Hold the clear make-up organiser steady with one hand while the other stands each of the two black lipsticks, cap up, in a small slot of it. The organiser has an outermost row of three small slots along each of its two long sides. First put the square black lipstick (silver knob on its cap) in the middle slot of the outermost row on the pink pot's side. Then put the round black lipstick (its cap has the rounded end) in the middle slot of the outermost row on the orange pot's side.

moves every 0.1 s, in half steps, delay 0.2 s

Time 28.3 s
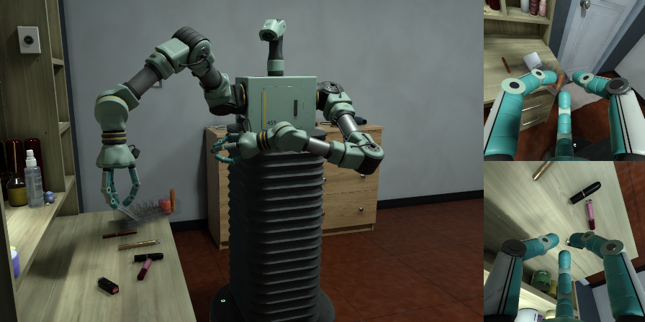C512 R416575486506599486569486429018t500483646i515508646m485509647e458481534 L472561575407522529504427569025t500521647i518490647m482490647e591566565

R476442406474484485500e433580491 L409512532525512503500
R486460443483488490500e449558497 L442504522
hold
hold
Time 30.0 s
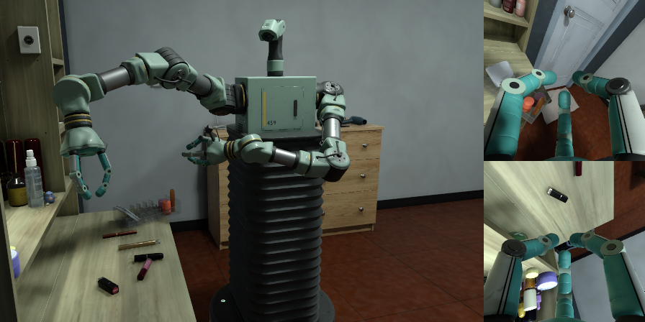C512 R411564466520594471574466442018t500484646i515508646m485509647e447492533 L452564581410514541512417554025t500521647i518490647m482490647e573571568

Rt500521482m495503500
Rt500518481
Rt500514483m498501500
Rt500512480
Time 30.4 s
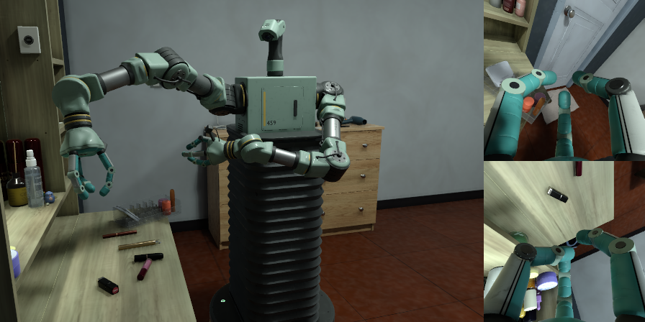C512 R411564466520594471574466442028t500512628i524514646m477514647e447492533 L452564582410514541512417554025t500521647i518490647m482490647e573571568

Rt500508489
Rt500504492
Rt500501495
hold
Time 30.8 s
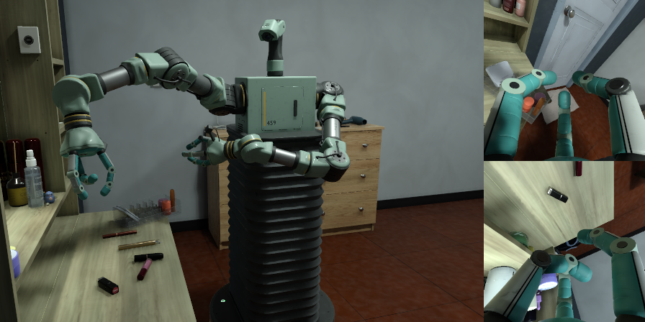C512 R411564466520594471574466442040t500527607i524514646m475514647e447492533 L452564582410514541512417554025t500521647i518490647m482490647e573571568

Rt500500496
Rt500500496
hold
Rt500500499
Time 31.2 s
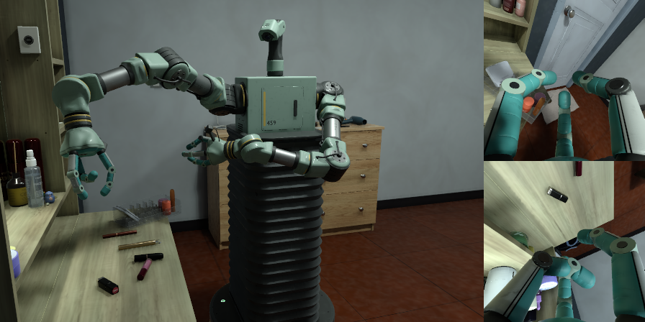C512 R411564466520594471574466442040t500528602i524514646m475514647e447492533 L452564582410514541512417554025t500521647i518490647m482490647e573571568

R504494504t500500501
hold
Rt500500502
hold
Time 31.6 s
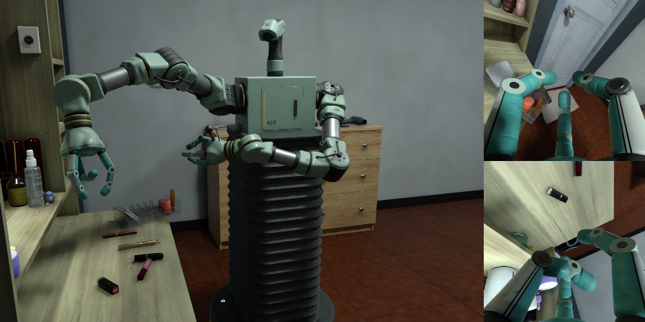C512 R411563465520594471574466442040t500528600i524514646m475514647e447492533 L452564582410514541512417554025t500521647i518490647m482490647e573571568

hold
R502500504 L500500504
R502508504e496520498 L500508504e496514502
R502520504e496534498 L500522504e496526502
R503536506e496550498 L502536502e498542502
R502548504e496562498 L502550502e498552502
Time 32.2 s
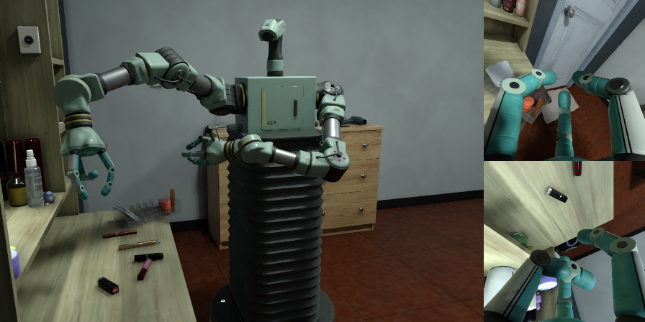C512 R411564465520594471574466442040t500528602i524514646m475514647e447494533 L452565582410514541512417554025t500521647i518490647m482490647e573573569

R502560504e498568496 L502560502e498560504
R502556504e496568496 L500558502e498558504
R502552504e496564498 L500554504e498554502
R502546504e496562498 L500548504e498550500
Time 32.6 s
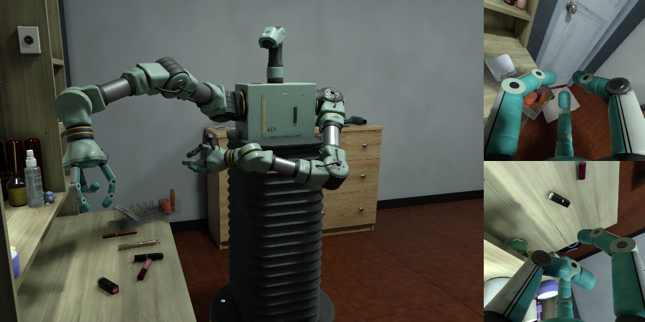C512 R411573465520594471574466442040t500528602i524514646m475514647e447503533 L452574582410514541512417554025t500521647i518490647m482490647e573582569

R502544504e496560498 L502546504e498548498
R500544504e496560498 L502546502e498550500
R502544504e496560498 L502544502e498548498
R502546504e496560498 L502546502e498550500
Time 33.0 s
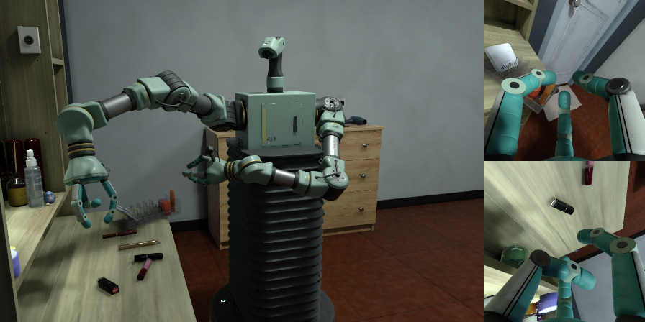C512 R411582466520594471574466442040t500528602i524514646m475514647e447511533 L452583582410514541512417554025t500521647i518490647m482490647e573591569

R502546504e496560498 L500546504e498550500
R502546504e496560498 L500548504e498550500
R502544504e496560498 L500546504e498550500
R502546504e496560498 L502546502e498550500
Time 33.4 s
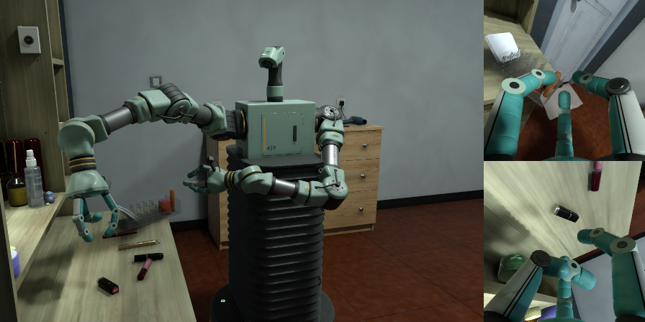C512 R411591466520594471574466442040t500528602i524514646m475514647e447520533 L452591582410514541512417554025t500521647i518490647m482490647e573599569

R502546504e496560498 L502546502e498550500
R502546504e496560498 L502546502e498550500
R500542504e496560498 L500544502e498548498
R500534504e496556500 L500534504e497544494
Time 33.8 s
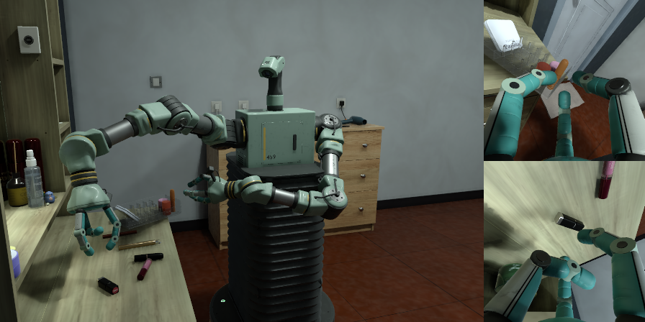C512 R411599466520594471574466442040t500528602i524514646m475514647e447528533 L452600582410514541512417554025t500521647i518490647m482490647e573608569

R500520504 L500520504e497530494
R502506504 Le498516498
hold
hold
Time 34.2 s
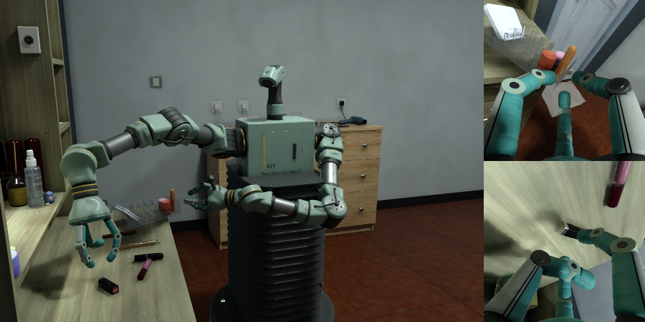C512 R411606466520594471574466442040t500528602i524514646m475514647e447535533 L452606582410514541512417554025t500521647i518490647m482490647e573614568

hold
hold
hold
Le502496496
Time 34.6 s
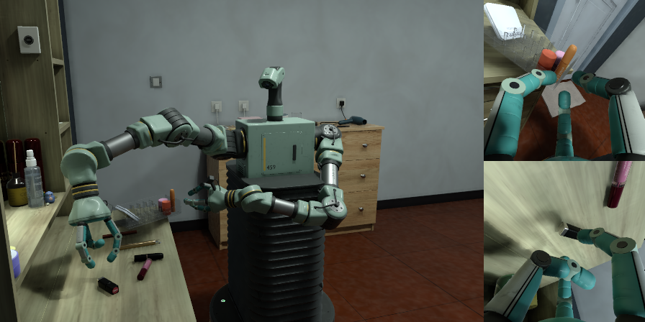C512 R411605466520594471574466442040t500528602i524514646m475514647e447534533 L452606582410514541512417554025t500521647i518490647m482490647e573614569

Le505486489
Le506476483
R502502502 L496500502e502472482
R502516500 L485508508500502502500e489480489
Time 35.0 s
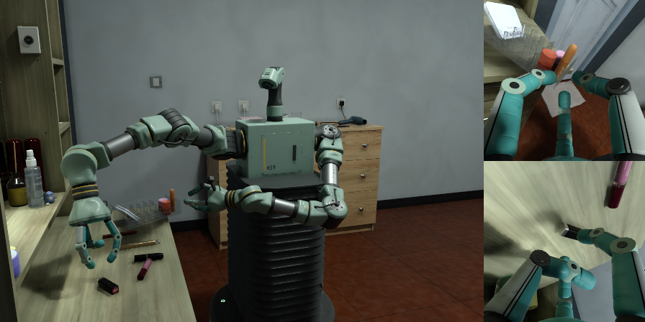C512 R411605466520594471574466442040t500528602i524514646m475514647e447534533 L452606582410514541512417554025t500521647i518490647m482490647e574612567

R502530500e501542488 L471512513e474492499
R502536500 L466514518e465504508
R502534500 L468510520
R502528500 L474506521
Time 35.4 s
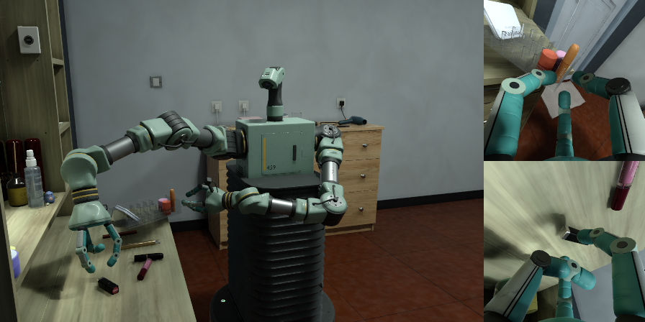C512 R411610465521594471574466442040t500528602i524514646m475514647e448538532 L448608583410513542513417554025t500521647i518490647m482490647e571609566

R502524502 L478504522
R502522504500500500500 L478502522
R502520504 L482502520e482494500
hold
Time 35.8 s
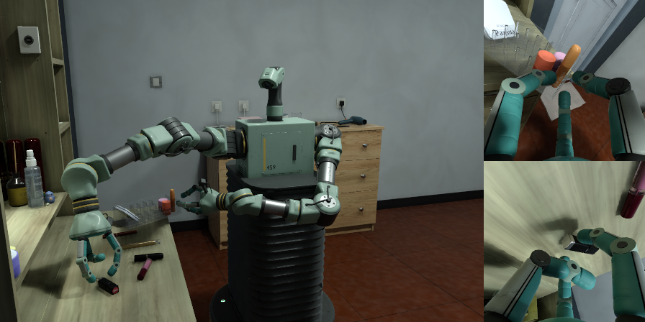C512 R411615465520594471574466442040t500528602i524514646m475514647e448541531 L444609586410513542513417554025t500521647i518490647m482490647e567610567

hold
L500498504
hold
hold
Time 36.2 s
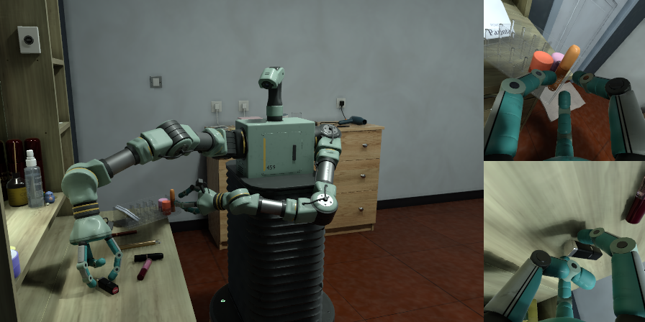C512 R411617465521594471574466442040t500528602i524514646m475514647e448543530 L442609588410513542513417554025t500521647i518490647m482490647e565609567

hold
hold
L502494504
L503494506
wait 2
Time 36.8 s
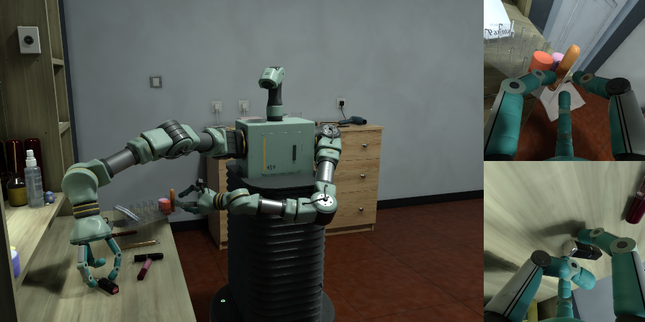C512 R411617465521594471574466442040t500528602i524514646m475514647e448543530 L442609588410513542513416553025t500521647i518490647m482490647e565609567

hold
Lt500495500i496502500m504502500
Lt500490500i494503501m506503501
Lt500490500i494504501m506504501
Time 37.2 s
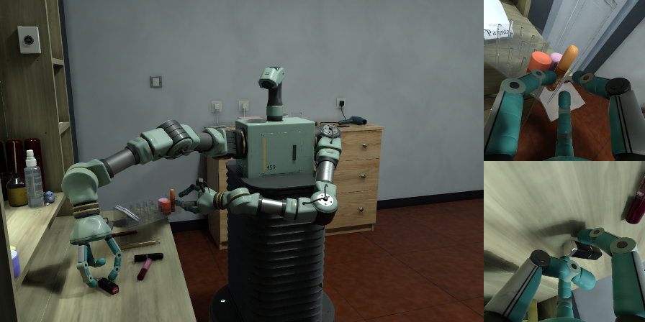C512 R411617465521594471574466442040t500528602i524514646m475514647e448543530 L442609588410513542513417554023t500519647i517490647m483490647e565608567

Li493504500m507504500
Li495503499m505503499
hold
Li495503498
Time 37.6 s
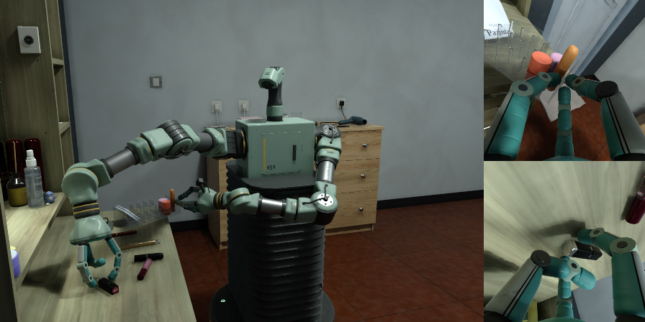C512 R411617465521594471574466442040t500528602i524514646m475514647e448543530 L442609588410513541513417554006t500510647i511494648m490495647e565608567

Li493503496
Li492504495m502500499
Li491504494
Lt500500499m504499498
Li491505495
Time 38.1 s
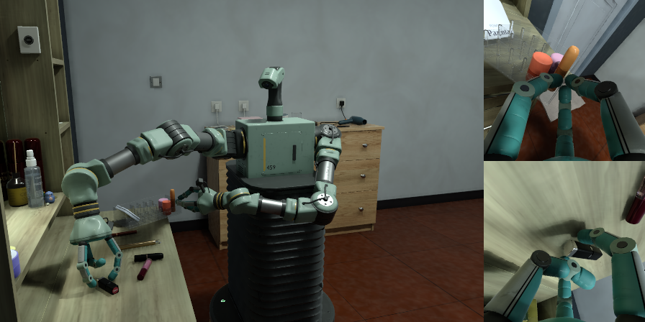C512 R411617465521594471574466442040t500528602i524514646m475514647e448543530 L442609588410513542513416553004t500510647i509495647m490496647e565608567

Li490505495m506498498
Ri493496501m508495500 Lm507497498
Ri494497501m506496501
Ri493496501m507496501
Ri493496499m507496499
Ri493496499
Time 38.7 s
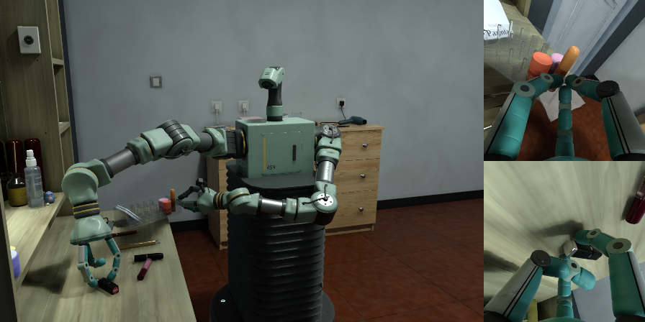C512 R411617465521594471574466442032t500528602i519511647m481511647e448543530 L442609588410513542513416553005t500510646i509495647m490496647e565608567

Ri491494498m504498499
Ri491495498m506498499
Ri490495497m509497498
Ri490496495m513497496
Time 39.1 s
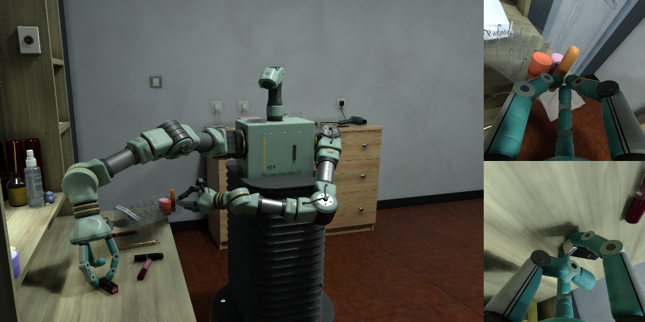C512 R411616465521594471574466442026t500528602i515508648m483508648e448542530 L442609588410513542513416553005t500510646i509495647m490495647e565608567

Rm515497495
Ri491499495m517498493
Ri491501495m517500493
hold
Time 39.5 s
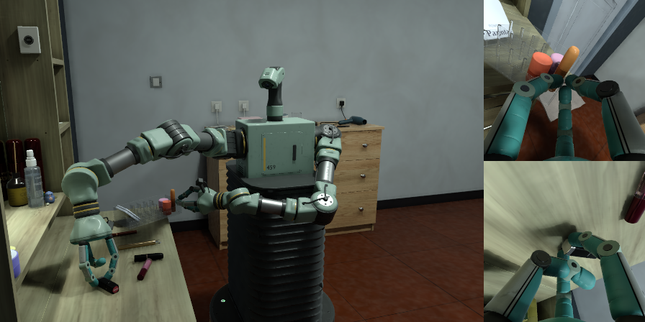C512 R411616465521594471574466442024t500528602i514506647m484507648e447543530 L442609588410513542513416553005t500510646i509495647m490496647e565608567

hold
hold
Li498501500m501500500
Lt500496501i497502500m505501500
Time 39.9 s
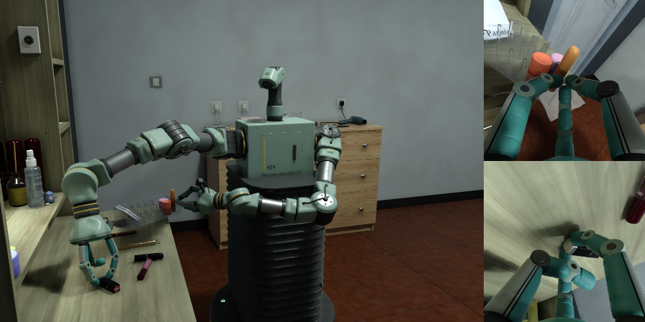C512 R411617465521594471574466442026t500528602i517508647m487509647e447543530 L442609588410513542513416553005t500510646i509495647m490496647e565608567

Lt500494501i495503499m508501500
Lt500492500i492505497
L500498502t500492498i490506495m510500497
Lt500493496i488508493m511501495
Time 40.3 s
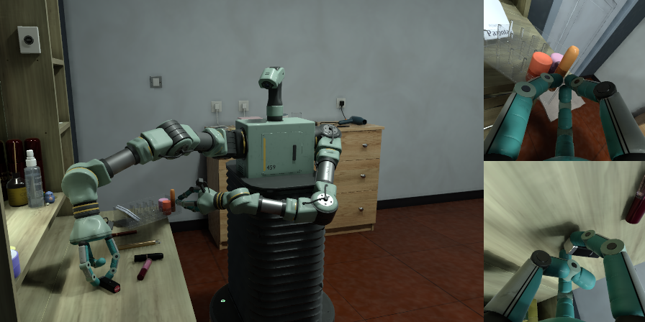C512 R411617465521594471574466442026t500528602i517508647m487509647e447543530 L443609588410513542513416553003t500508648i510494649m492496648e565608567

Lt500496495m508499496
hold
hold
hold
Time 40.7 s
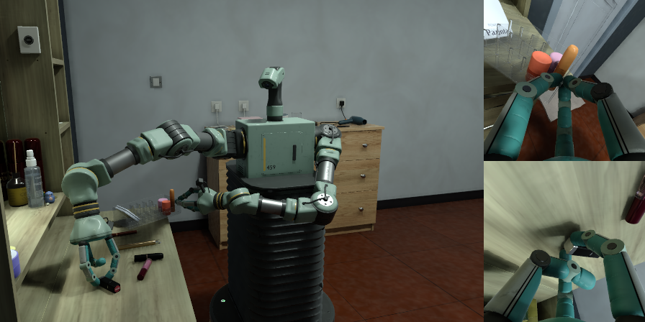C512 R411617465521594471574466442026t500528602i517508647m487509647e447543530 L442609588410513542513416553002t500507646i510495649m492496648e565609567

hold
R501474508500500502500
R501452514502500504500
R502432534509500509500
R502428556516502516500
R503432582523502524500
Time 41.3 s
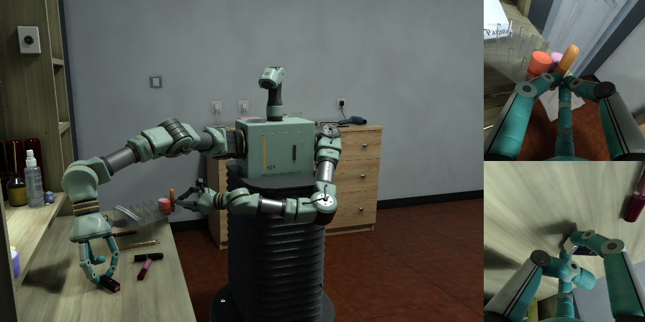C512 R411613466519594472575467442026t500528602i517508647m487509647e450538531 L442609588410513542513416553002t500507646i510495648m492496648e565609567

R503436600527504529500
R502440612531504531500e589438509
R502442616534504533500e589450509
R501446619534504533500e589462509
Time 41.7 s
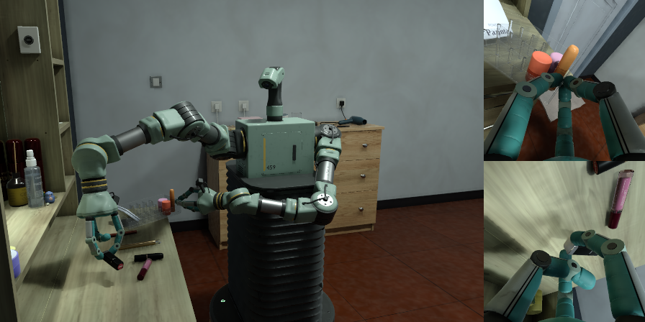C512 R411602479506599484577485438026t500528602i517508647m487509647e464525532 L442609588410513542513416553002t500507646i510495648m492496648e565609567

R501448619534504535500e591474508
R501448619534504535500
R503450618536504534500
R501454619536504534500
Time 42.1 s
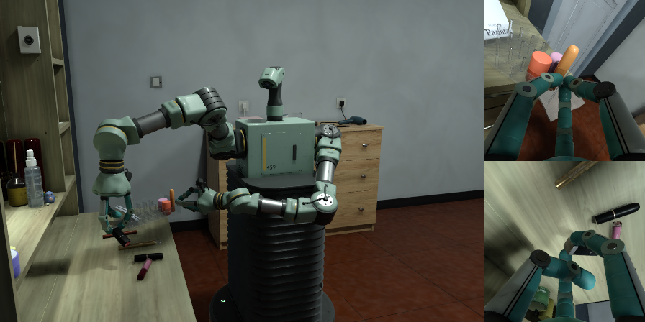C512 R411593500487599503575512435026t500528602i517508647m487510647e479518534 L442609588410513542513416553002t500507646i510495648m492496648e565609567

R501462621536504534500
R501472623536504536500e584530499
R501482625536504536500
R501490627536504538500
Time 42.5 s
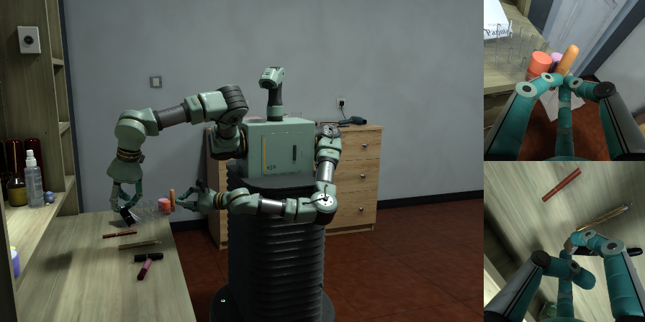C512 R411586520469592523569539439026t500528602i517508647m487510647e495519534 L442609588410513542513416553002t500507646i510495648m492496648e565609567

R499496627536504538500
R499500627536504538500e571584490
R499502627536504536500e563590491
R500502629536504536500e557598492
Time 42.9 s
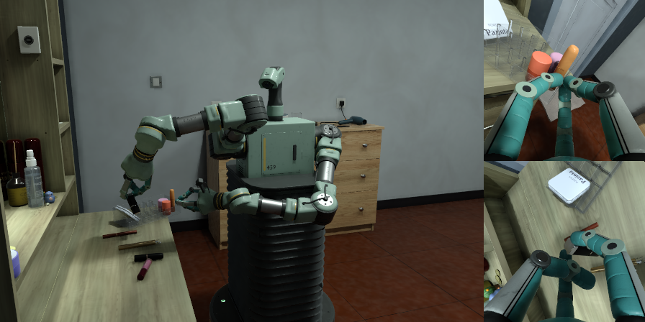C512 R411584541452577542557564448026t500528602i517508647m487510647e508529533 L442609588410513542513416553002t500507646i510495648m492496648e565609567

R499502627536504536500e547608491
R499504625534504537500e537616492
R498508617532504535500e525618493
R496518597525504529500e513608495
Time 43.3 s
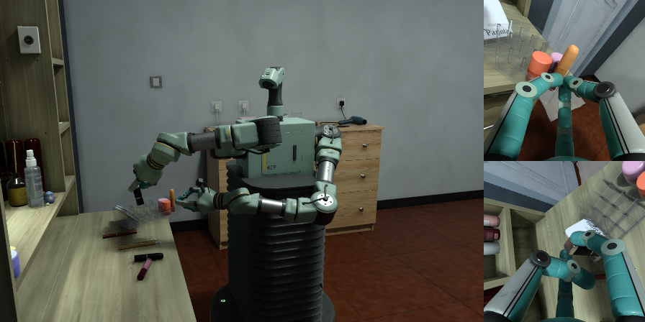C512 R410584563439555557540584463026t500528602i517508647m487510647e517545532 L442609588410513542513416553002t500507646i510495648m492496648e565608567

R494526573518502520500e501590494
R497524545509502511500e498560496
R498512522e498532498
Re500512500
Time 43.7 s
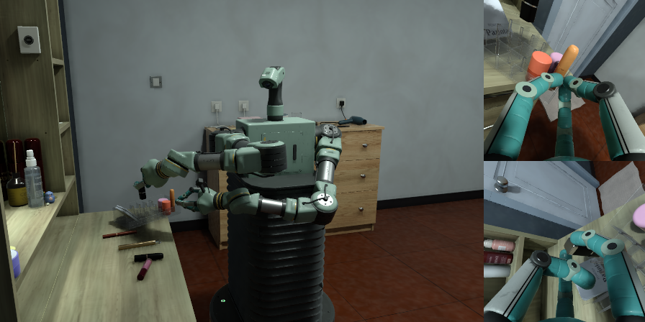C512 R410587579433536565526593475026t500528602i517508647m487510647e518561531 L442609588410513542513416553001t500507646i510495648m492496648e565608567

hold
hold
hold
hold
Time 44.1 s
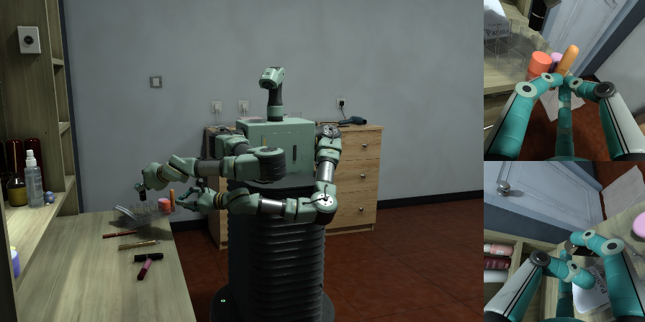C512 R410588580433534565525594476026t500528602i517508647m487510647e518562531 L442609588410513542513416553002t500507646i510495648m492496648e565609567

hold
R500498502
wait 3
R496498504498498502500
R492500505494496503500
R493504507494496503500
R494510505494498503500
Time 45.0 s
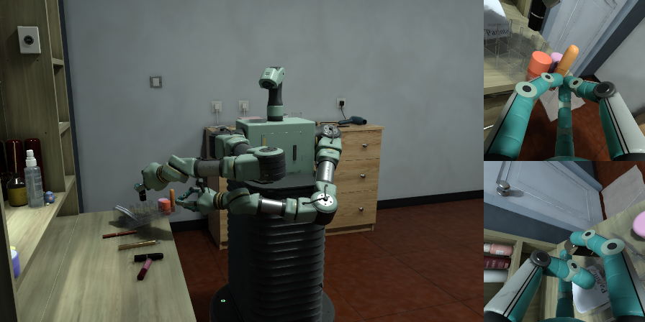C512 R409589580432534565524594476026t500528602i517508647m487510647e518562531 L442609588410513542513416553002t500507646i510495648m492496648e565609567

R498514504
R498516502
R500512502
hold
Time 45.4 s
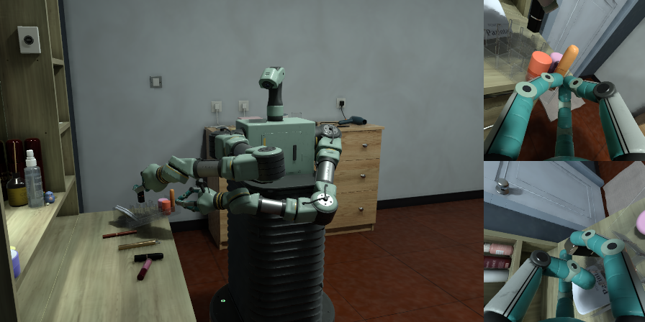C512 R408591581431535563523594473026t500528602i517508647m487510647e517562531 L442609588410513542513416553001t500507646i510495648m492496648e565609567

hold
hold
R500496504
R502490504
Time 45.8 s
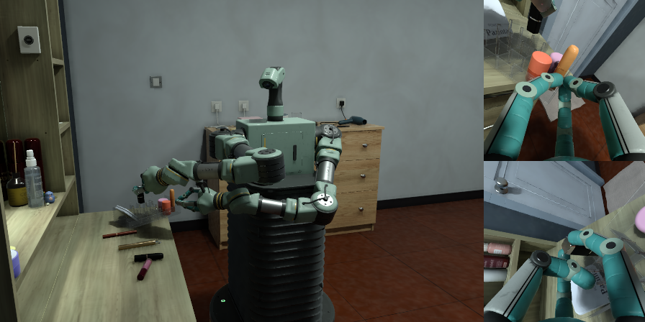C512 R408592581431535563523594473024t500528602i517505646m487507647e517563531 L442609588410513542513416553002t500507646i510495648m492496648e565609567

R502486504
R502484502
R502486500
hold
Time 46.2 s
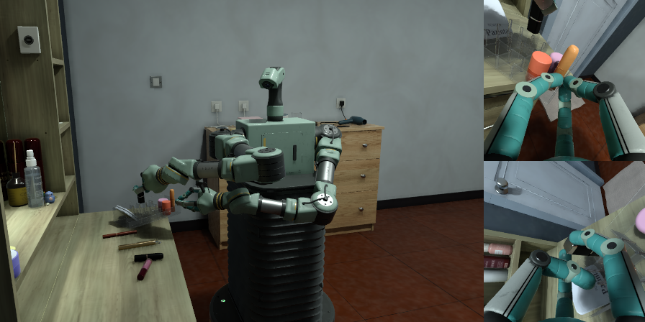C512 R408590581431535563523593473025t500528602i518507647m488509647e517562531 L442609588410513542513416553001t500507646i510495648m492496648e565609567

hold
hold
R500504502500502500500
R500508502498506500500
R500514504
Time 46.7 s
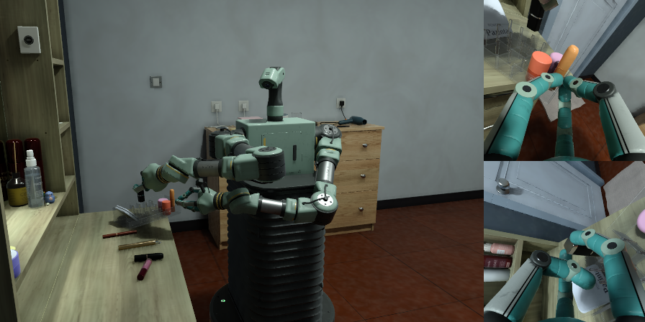C512 R408590580431535563523594473025t500528602i518507647m488509647e517562531 L442609588410513542513416553001t500507646i510495648m492496648e565609567

R500514504
R502512504
hold
hold
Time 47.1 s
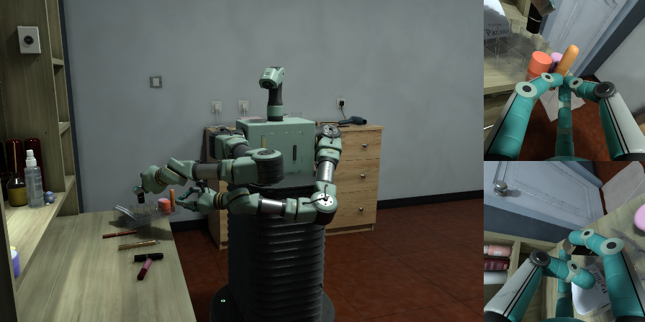C512 R408592580432535565522593472024t500528602i517504646m487507647e517564530 L442609588410513542513416553002t500507646i510495648m492496648e565609567

hold
R502496504
R500488504
R500486504
R498486502
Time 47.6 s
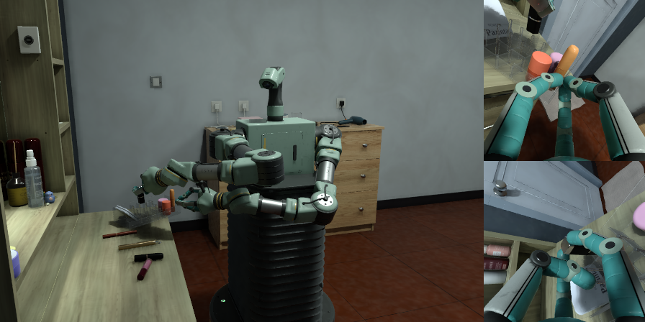C512 R408592580432535565522593472024t500528602i516503646m487506647e517564530 L442609588410513542513416553001t500507646i510495648m492496648e565609567

R498490502
R498494502
R500500502
R500506502
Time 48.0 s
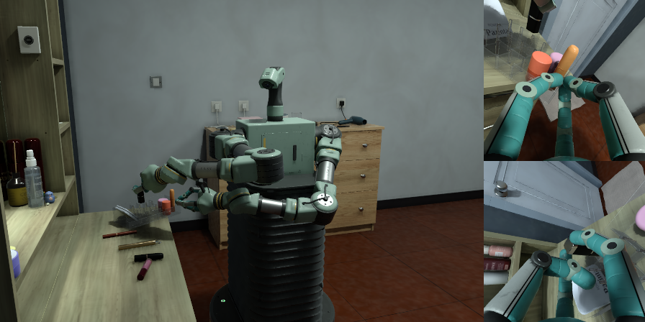C512 R408590580433536565522593472025t500528602i518507647m488509647e516563530 L442609588410513542513416553001t500507646i510495648m492496648e565609567

R500510502
R500512502
hold
hold
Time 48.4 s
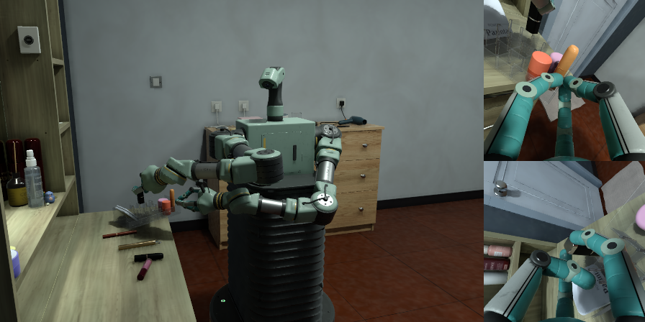C512 R408592580433536565522593472025t500528602i518507647m488509647e516564530 L442609588410513542513416553001t500507646i510495648m492496648e565609567

hold
hold
R502508504e498502500
R502520504
R502530504
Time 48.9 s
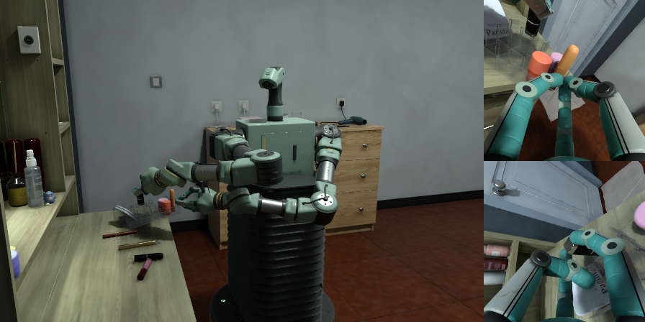C512 R407593580433536565522593472025t500528602i518507647m488509647e516565530 L442609588410513542513416553001t500507646i510495648m492496648e565609567

R500530502
R500528502
R500524502
R500520502
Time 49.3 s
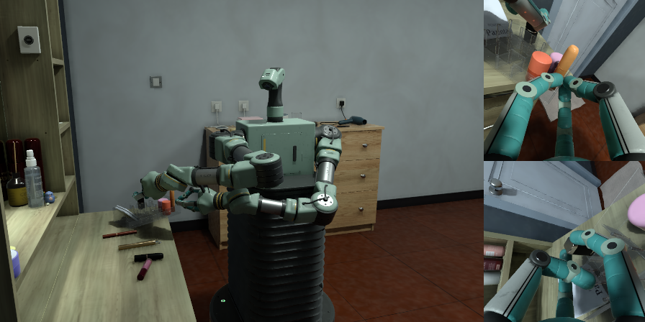C512 R408598580433536565522593472025t500528602i518507647m488509647e516568530 L442609588410513542513416553001t500507646i510495648m492496648e565609566

R502516504
R502510504
hold
hold
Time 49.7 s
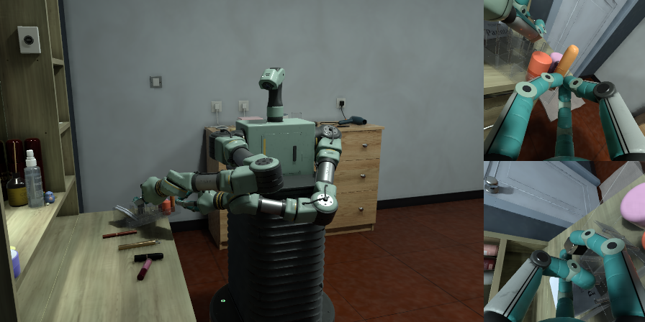C512 R408602580433536565522593472025t500528602i518507647m488509647e516571530 L442609588410513542513416553001t500507646i510495648m492496648e565609566

R500498502i506503500m493504500
Ri507504499m494504499
Rm494504499
Ri504504500m492504500
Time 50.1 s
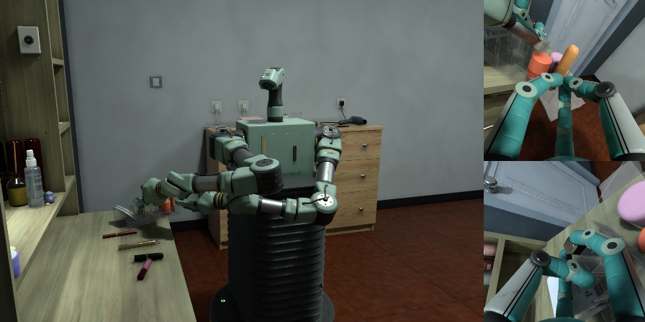C512 R408602580433536565522593472028t500528602i520507646m486510646e516571530 L442609588410513542513416553001t500507646i510495648m492496648e565609566

Ri500502501m495501501
Ri498501501
Rm500499500
Ri498500500m501499500
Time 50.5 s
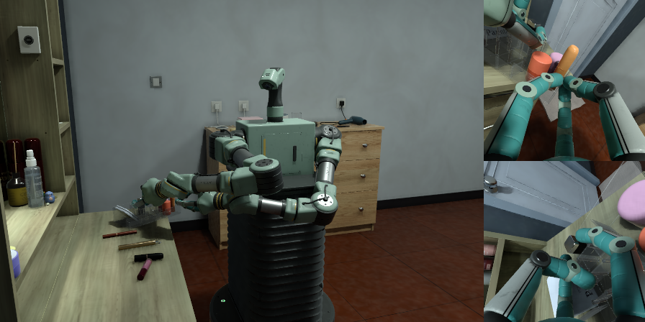C512 R408602580433536565523593472038t500528602i524512647m478514647e516571530 L442609588410513542513416553001t500507646i510495648m492496648e565609566

hold
Rm500499500
hold
hold
R506480499
